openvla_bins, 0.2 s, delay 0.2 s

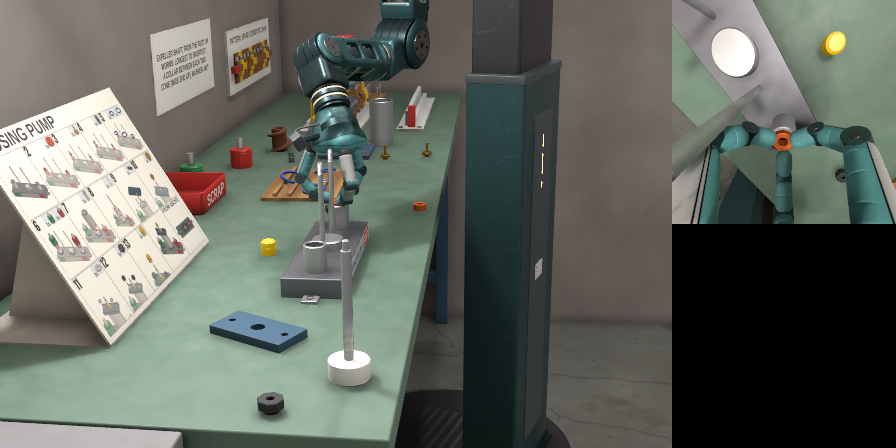R 3 -33 1500, 4 96 28, -35 -25 90, 18, tips 0 -18 136, 14 8 136, -14 8 136. Base. Camera 477, -3 -96 -29

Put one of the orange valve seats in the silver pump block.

128 128 128 128 128 128 38 128 126 128 129 129 128 127 129 128 128 128 128
